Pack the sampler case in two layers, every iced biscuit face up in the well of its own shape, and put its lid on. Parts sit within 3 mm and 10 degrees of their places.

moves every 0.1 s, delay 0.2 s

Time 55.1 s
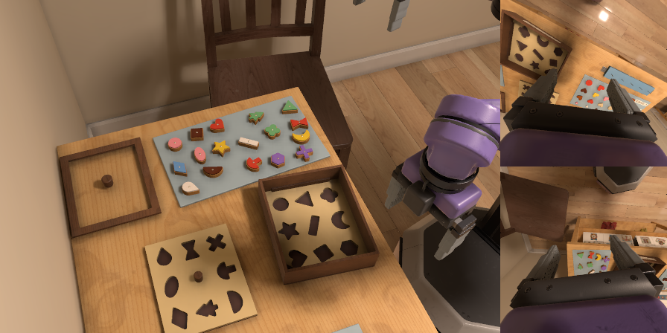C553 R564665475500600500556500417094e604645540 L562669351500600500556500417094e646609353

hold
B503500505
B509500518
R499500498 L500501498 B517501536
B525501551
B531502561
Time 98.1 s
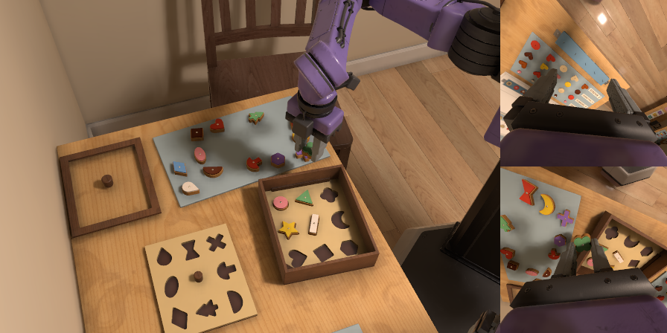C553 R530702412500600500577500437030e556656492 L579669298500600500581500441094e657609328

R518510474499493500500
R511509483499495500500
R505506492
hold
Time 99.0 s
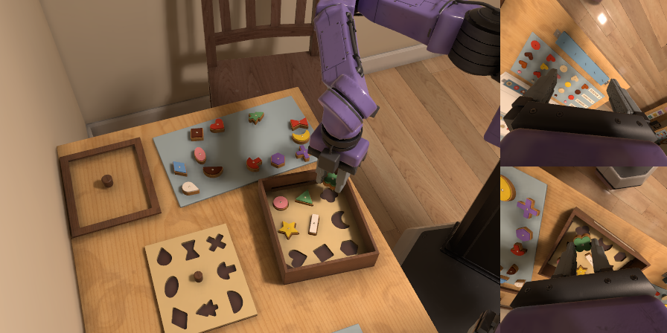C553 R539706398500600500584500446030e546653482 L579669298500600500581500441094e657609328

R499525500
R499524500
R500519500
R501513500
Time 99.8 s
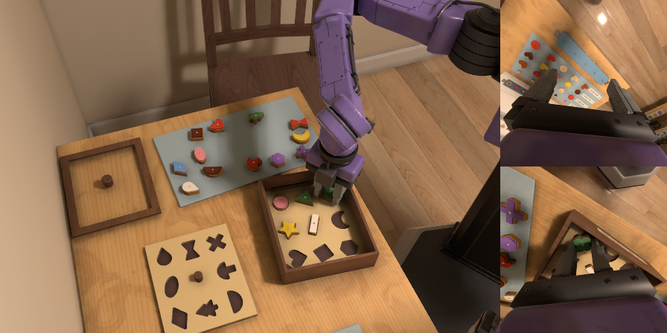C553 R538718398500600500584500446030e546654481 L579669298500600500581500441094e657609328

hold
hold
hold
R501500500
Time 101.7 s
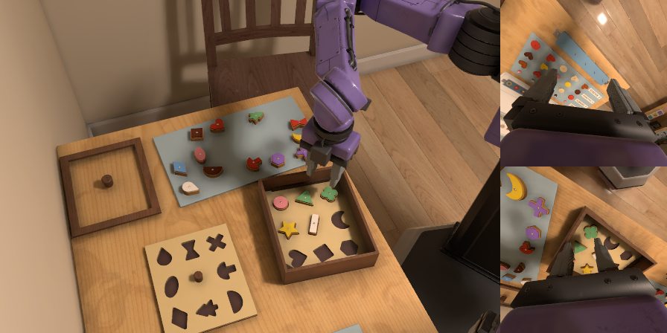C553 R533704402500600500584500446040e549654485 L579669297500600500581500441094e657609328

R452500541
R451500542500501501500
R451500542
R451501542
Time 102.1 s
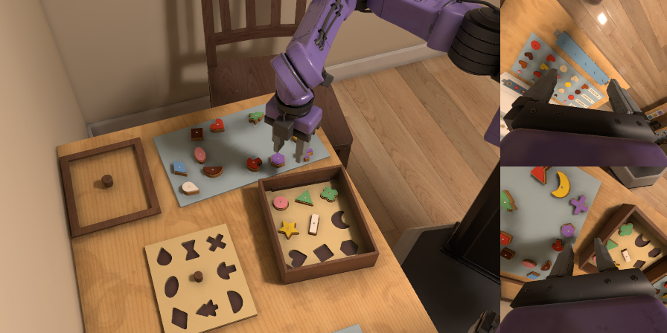C553 R517703416501600500584499446040e555657491 L579669298500600500581500441094e657609328

R452506541
R452511540
R456517537501501501500
R461521533
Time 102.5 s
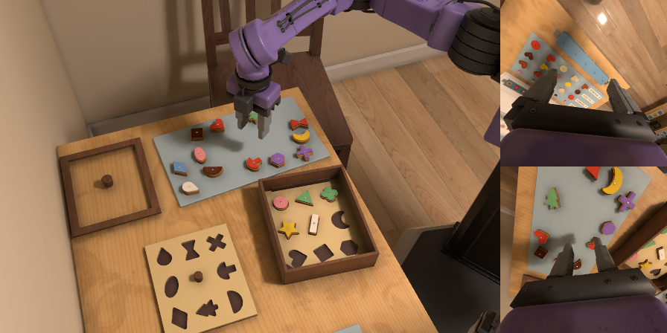C553 R499704432501600499584499446040e556658492 L579669298500600500581500441094e657609328

R471522525
R481519516
R491512507
R496505502
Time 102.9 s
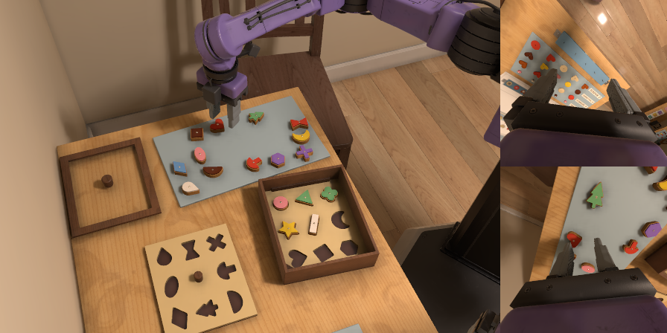C553 R484711445501600500583499445040e554658490 L579669298500600500581500441094e657609328

hold
hold
hold
R500507500
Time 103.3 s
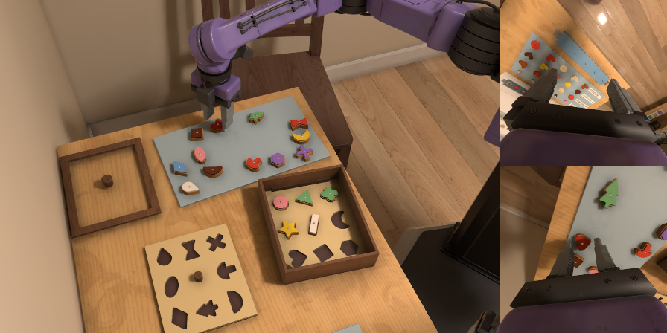C553 R481714446500600500583500445040e554658490 L579669298500600500581500441094e657609328

R501512500
R501514500
R500510500
hold
R500501500
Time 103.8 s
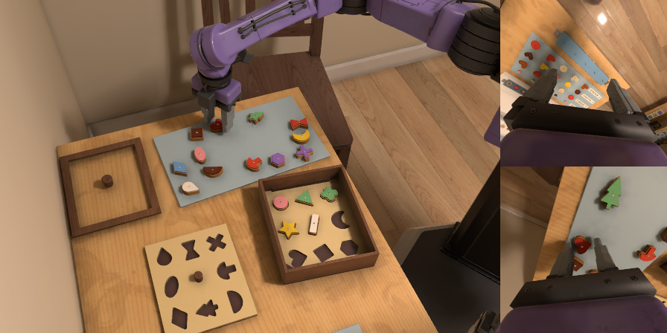C553 R482718446500600500584500445040e554659490 L579669298500600500581500441094e657609328

hold
R501500500500500500486
R500500500
hold
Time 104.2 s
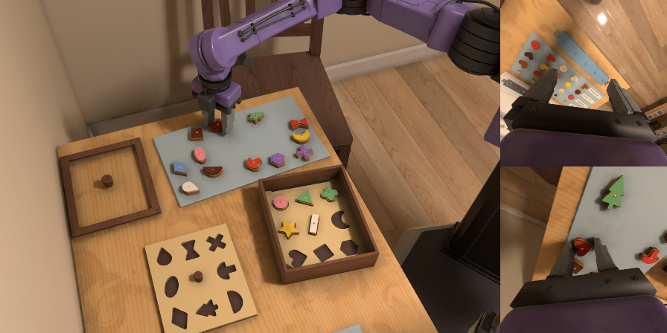C553 R482719446500600500584500445040e553659489 L579669298500600500581500441094e657609328

hold
R500499500500500500495
R500493500
R500485500
R501474500
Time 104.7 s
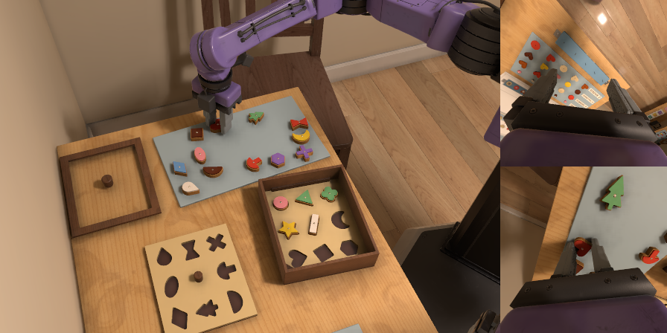C553 R481719447500600500584500445031e553659489 L579669298500600500581500441094e657609328

R501470500
R500477500
hold
hold
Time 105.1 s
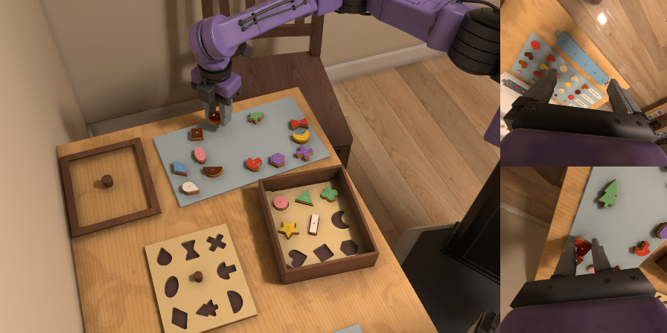C553 R482711447499600500584500445031e554658490 L579669298500600500581500441094e657609328

hold
R501500500
R502498498
R505489492500497500500
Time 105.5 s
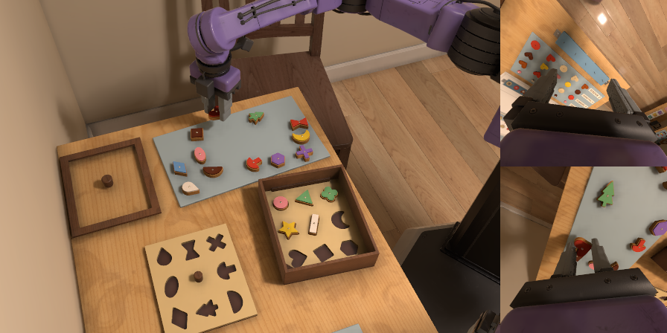C553 R481709447500600500584500445031e553658490 L579669298500600500581500441094e657609328

R508480483500493500500
R514480471500489500500
R519486461500487500500
R523493453500487499500
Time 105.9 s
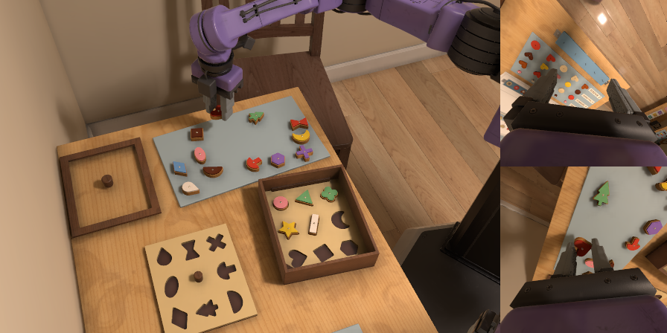C553 R483705444500600500585500448031e553658489 L579669298500600500581500441094e657609328

R525497449500487499500
R526499447499486499500
R527500447499486500500
R527500446499486500500
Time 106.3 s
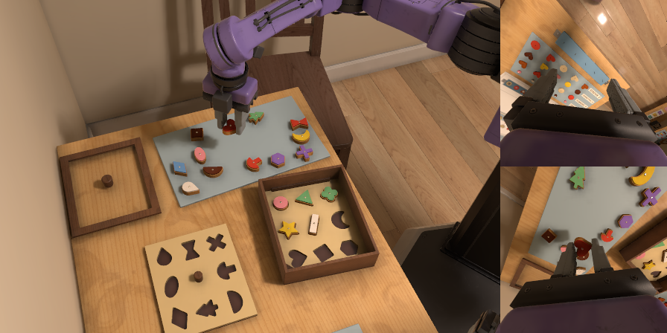C553 R491701428500600501593500463031e550656486 L579669298500600500581500441094e657609328

R527500447500486500500
R526500446500486499500
R526500447500486500500
R526500447499487500500
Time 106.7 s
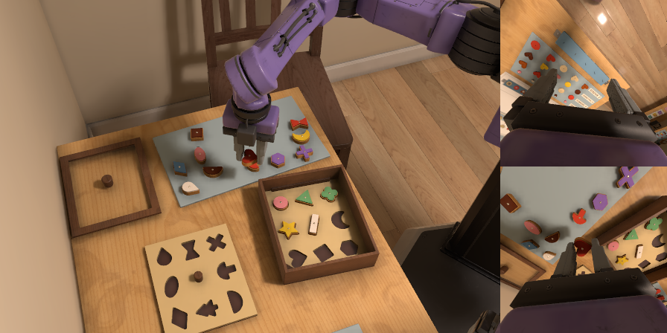C553 R501701408500600500598500481031e544653479 L579669298500600500581500441094e657609328

R526500447499487500500
R526501447499486500500
R526503447499486500500
R524507452499487500500
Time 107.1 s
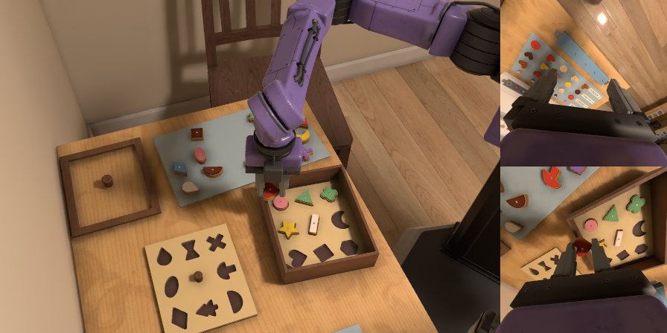C553 R510702388500600500600500498031e538649467 L579669298500600500581500441094e657609328

R521509458499488500500
R515510469499490500500
R509508480499493500500
R504505490500496500500
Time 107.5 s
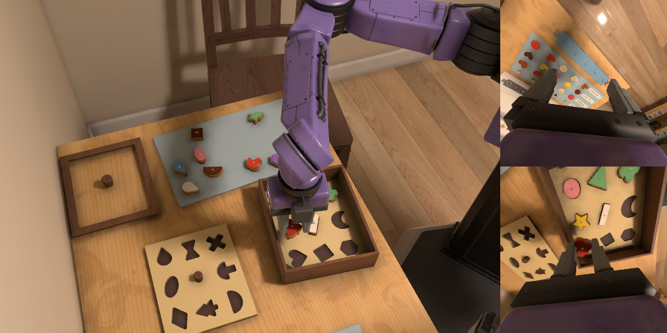C553 R520704370500600500599500515031e533645452 L579669297500600500581500441094e657609328

hold
hold
R500500500
hold
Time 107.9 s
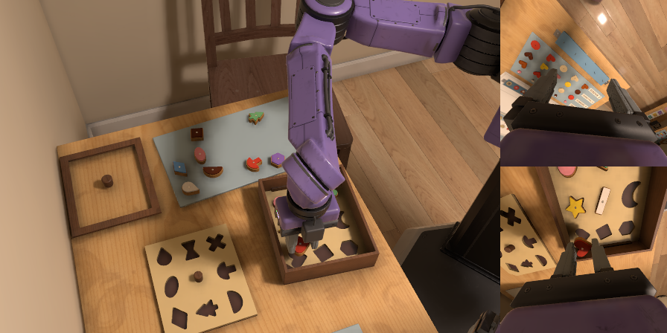C553 R522706364500600500598500522031e532644447 L579669298500600500581500441094e657609328

R500502500
R500509501
R500518501
R500524501
R500525500
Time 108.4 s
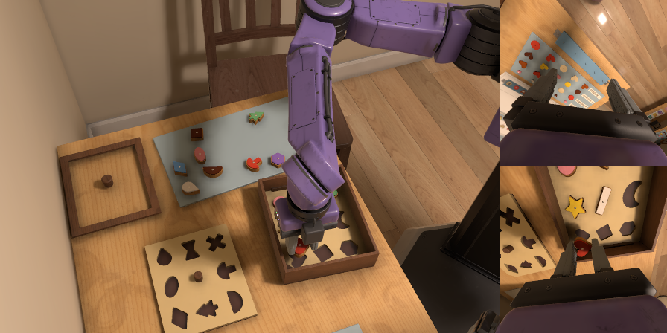C553 R522708364500600500598500522031e532645447 L579669298500600500581500441094e657609328

R499519500
R500513500
R500507500
R501505500
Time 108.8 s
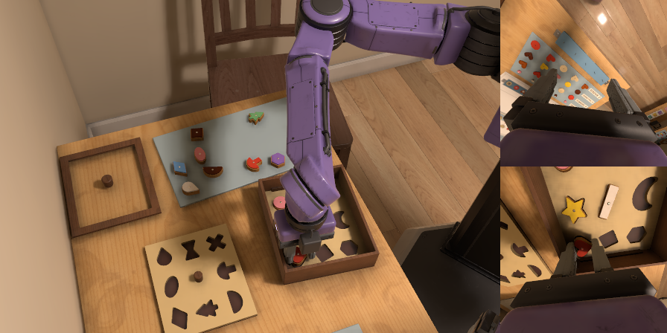C553 R522716364500600500598500522031e532647446 L579669298500600500581500441094e657609328

R500504500
R500503500500500500510
hold
hold
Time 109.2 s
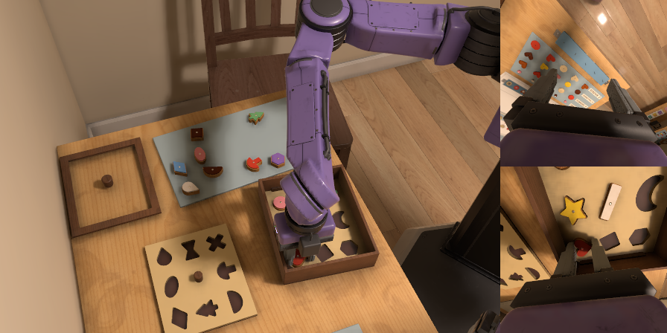C553 R522719364500600500598500522031e532647446 L579669298500600500581500441094e657609328

hold
hold
R500500500500500500492
hold
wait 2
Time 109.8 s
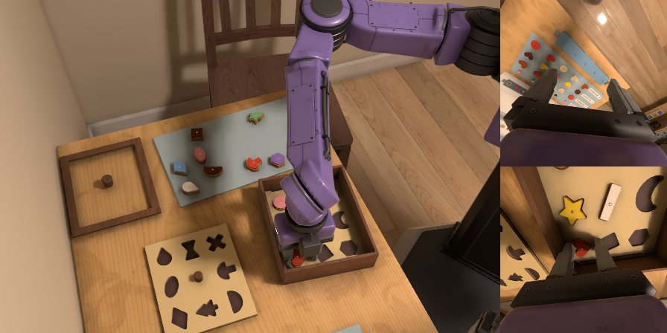C553 R522719364500600500598500522032e532647446 L579669298500600500581500441094e657609328

hold
R500493500
R500485500
R500474500
R499468501
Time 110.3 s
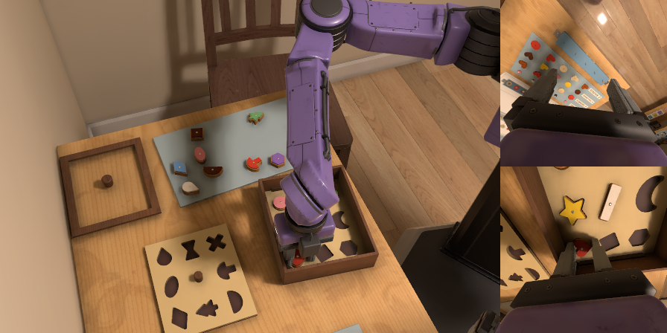C553 R522718364500600500598500522032e532647446 L579669298500600500581500441094e657609328

R495470507500501500500e502495511
R490477516500502500505e503499517
R482485527e504505524
R475491536500502500500
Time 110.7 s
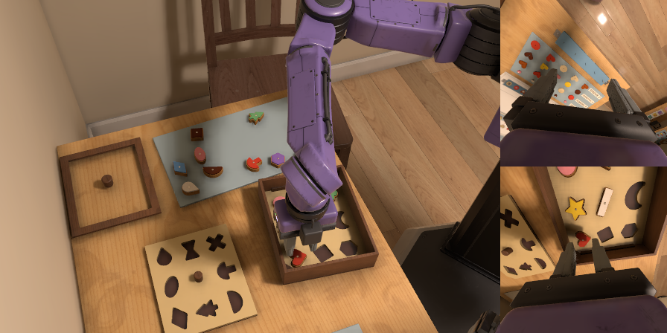C553 R521708365500600500598500522032e532644448 L579669297500600500581500441094e657609328

R471496544
R468499548500502500500
R467500549501502500500
R467500549501502500500
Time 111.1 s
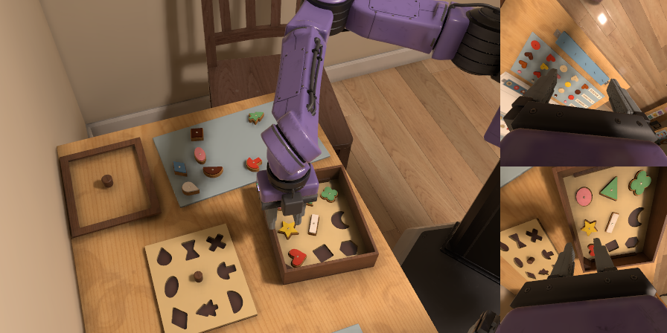C553 R513704377500600499598500519037e535647459 L579669298500600500581500441094e657609328

R467500549501502500500
R466500550500502500500
R466500550500503500500
R467500550
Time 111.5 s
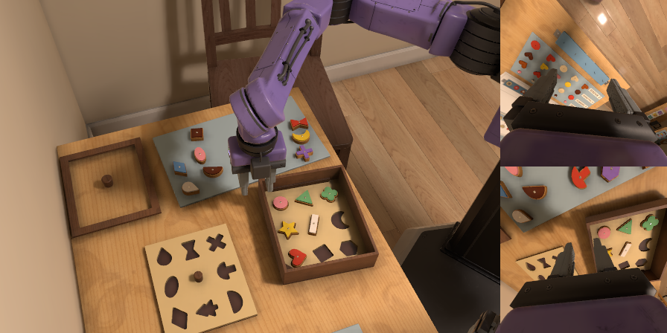C553 R501704396500600500599500517037e539650470 L579669298500600500581500441094e657609328

R467500549501502500500
R467500549501502501500
R466505549501502501500
R467510549500502501500
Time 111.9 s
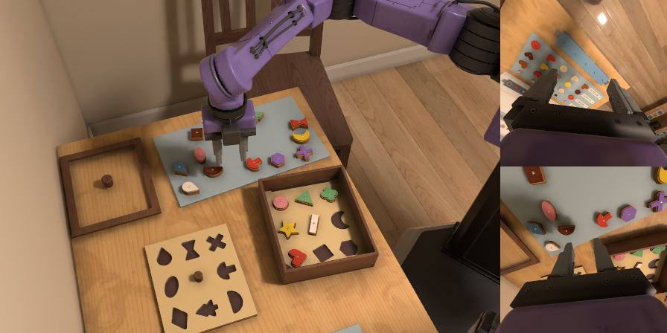C553 R488704414501600499599499514037e543652477 L579669298500600500581500441094e657609328

R469517545500502500500
R473521539500502500500
R480522528501502501500
R487519518
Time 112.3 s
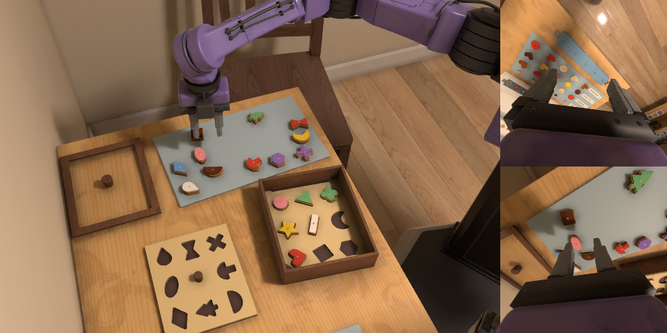C553 R476707432501600499599499512037e545654480 L579669298500600500581500441094e657609328

R494512509
hold
hold
hold
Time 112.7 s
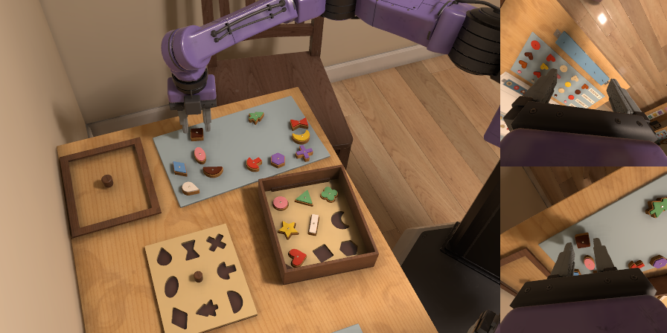C553 R470714441500600500600500510037e544654479 L579669298500600500581500441094e657609328

hold
hold
R500506499
R500512500
R500514500
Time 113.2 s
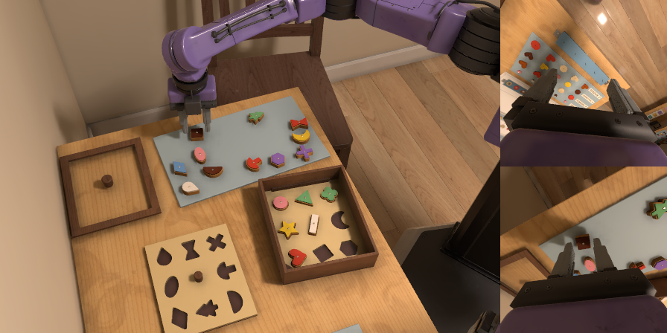C553 R470714441500600500600500510037e544654479 L579669298500600500581500441094e657609328

R500510500
hold
hold
R501500500
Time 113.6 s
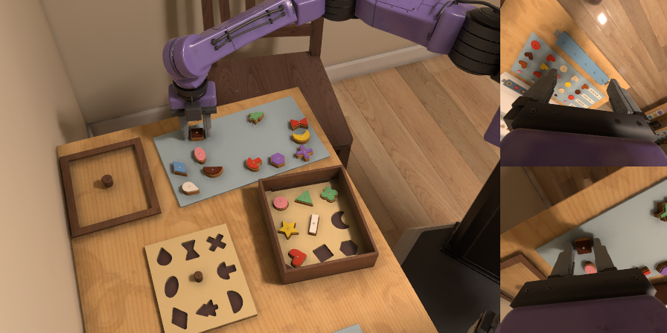C553 R470719441500600500600500510037e544654479 L579669298500600500581500441094e657609328

R500500500500500500485
hold
R500500500
hold
R501496500
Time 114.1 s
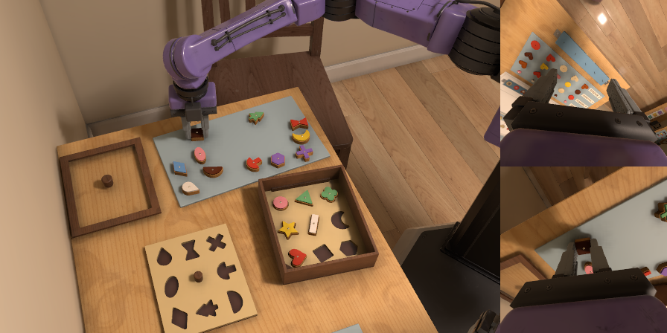C553 R470719441500600500600500510027e544654479 L579669298500600500581500441094e657609328

R500489500
R500480500
R500471500
R501472500
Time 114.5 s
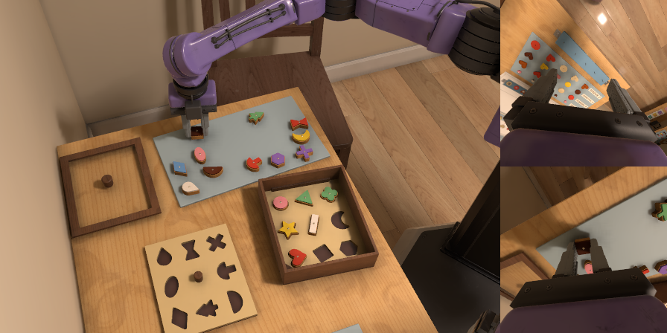C553 R470717441500600500600500510027e544654479 L579669298500600500581500441094e657609328

hold
hold
hold
hold
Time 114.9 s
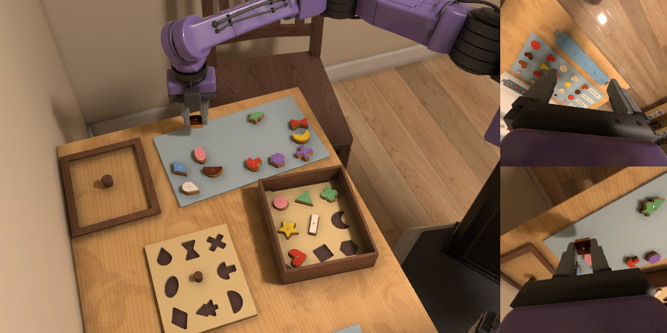C553 R470709441500600500600500510027e545654479 L579669298500600500581500441094e657609328

R500499500
R503493496500499500500
R509484489500497500500
R518479479500495500500
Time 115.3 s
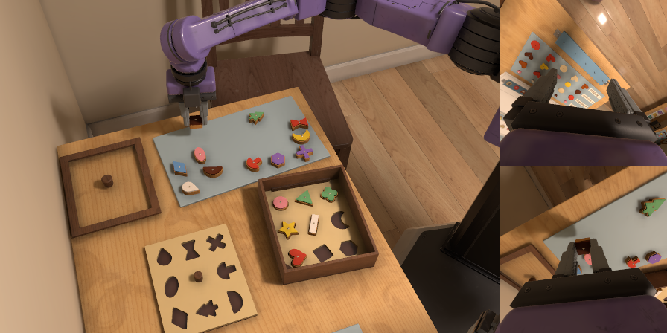C553 R470708441500600500600500510027e544654479 L579669298500600500581500441094e657609328

R527482469500493500500
R534489461500492499500
R539496455500492499500
R541499452500492499500
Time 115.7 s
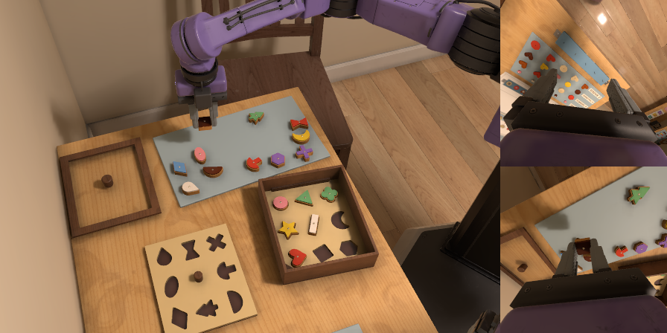C553 R477702432499600500599501517027e545654481 L579669298500600500581500441094e657609328

R542500451499492499500
R543501451499492499500
R543501451500492499500
R543501451500492499500
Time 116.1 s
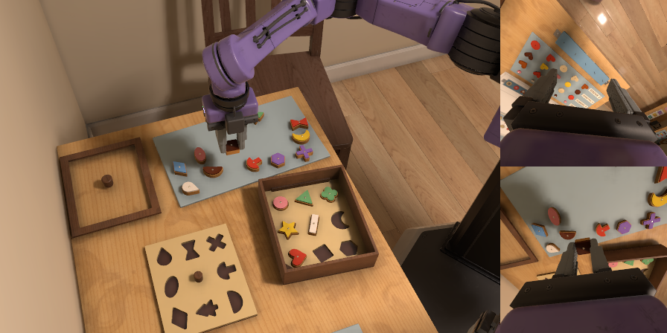C553 R492701415499600500596501527027e545654480 L579669298500600500581500441094e657609328

R543500451500491499500
R543500451499491499500
R542500452500492500500
R542501452500492500500e485491470
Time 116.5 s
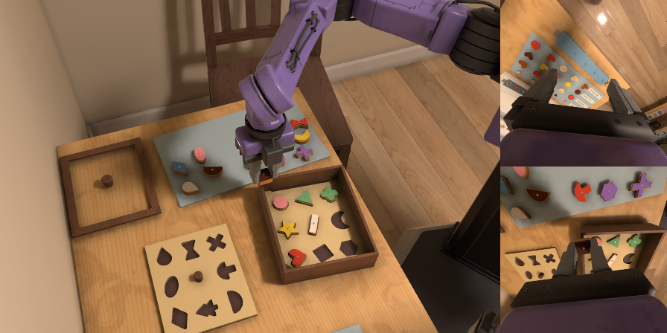C553 R508701397500600500593500537027e541651475 L579669298500600500581500441094e657609328

R542503452499492500500
R541506454499492499500
R537508458499492499500
R529510466500493499500
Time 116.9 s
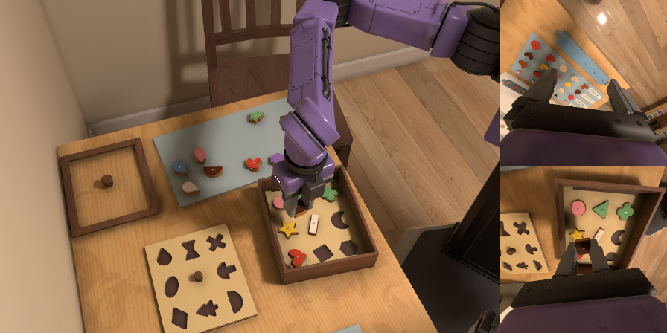C553 R523702379500600500589500546027e536647463 L579669298500600500581500441094e657609328

R520510476499495500500
R511507486499497500500
R505504494
hold
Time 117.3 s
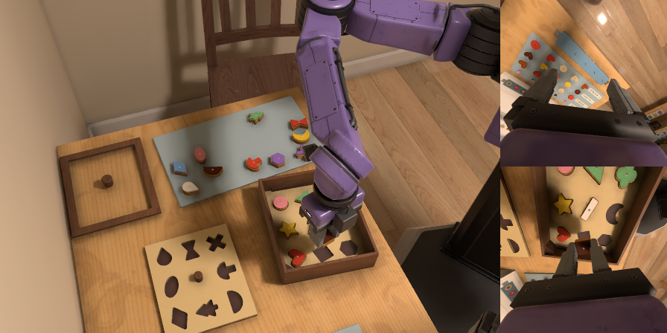C553 R533706367500600500585500553027e533645451 L579669297500600500581500441094e657609328

hold
hold
R500509501
R499519502
R499525502
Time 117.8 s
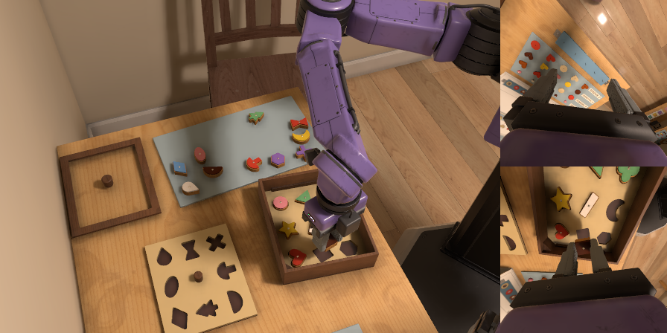C553 R534706366500600500584500554027e533645450 L579669298500600500581500441094e657609328

R499524501
R500519500
R500513500
R501508500
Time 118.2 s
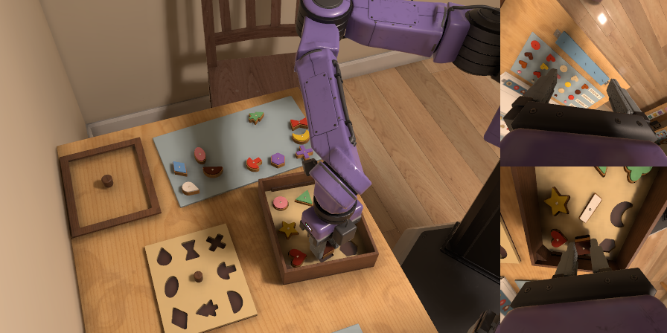C553 R534715367500600500584500554027e532647450 L579669298500600500581500441094e657609328

R500505500
R500503500
R500502500500500500510
hold
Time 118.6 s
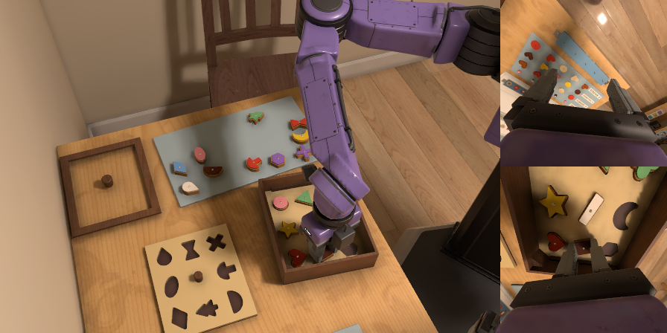C553 R534718367500600500584500554027e532647449 L579669298500600500581500441094e657609328

hold
hold
hold
R500500500500500500492
hold
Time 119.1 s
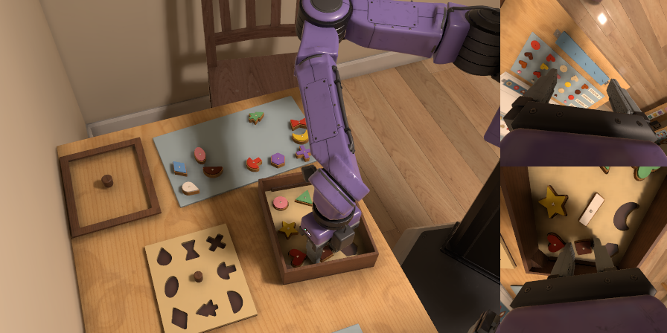C553 R534719367500600500584500554037e532648449 L579669298500600500581500441094e657609328

hold
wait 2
R500493500e500502501
R500485500
R501475500
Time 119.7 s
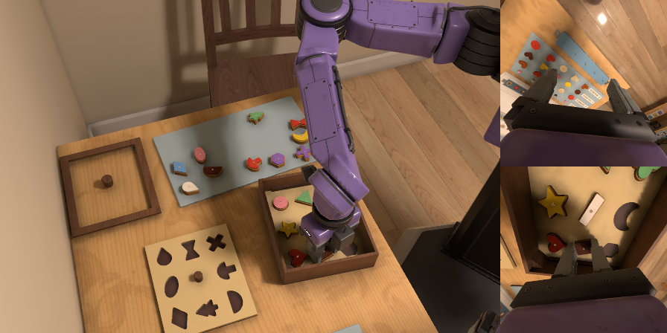C553 R534719367500600500584500554029e532648449 L579669298500600500581500441094e657609328

R500468501
R500470509
R499476519500501500519
R498485533
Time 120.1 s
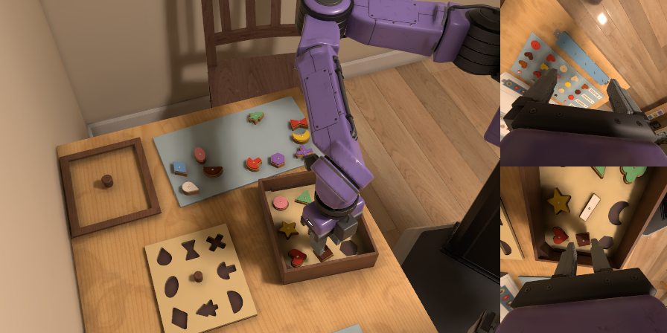C553 R534709367500600500584500554029e533646450 L579669298500600500581500441094e657609328

R497491545
R496496554501501500500
R496499559
R496500561501502500500
